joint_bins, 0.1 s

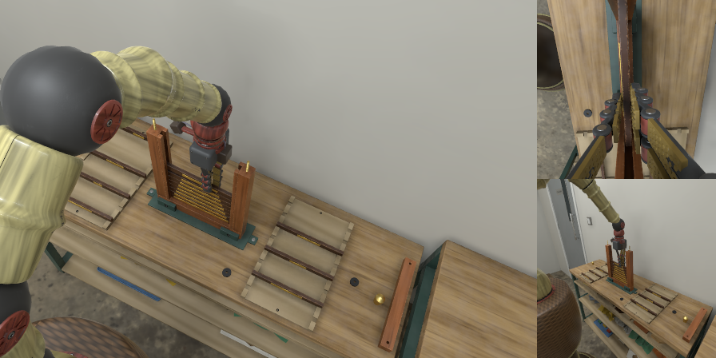R joints 0 13 35 91 0 41 90, 581 4 193, 0 -1 -100, 100 2 0, 10. Torso joints 249. Base. Camera 72 -278 1103, 54 15 -83, 42 -90 12

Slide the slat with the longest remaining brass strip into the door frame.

128 128 128 128 128 128 128 53 128 128 128 128
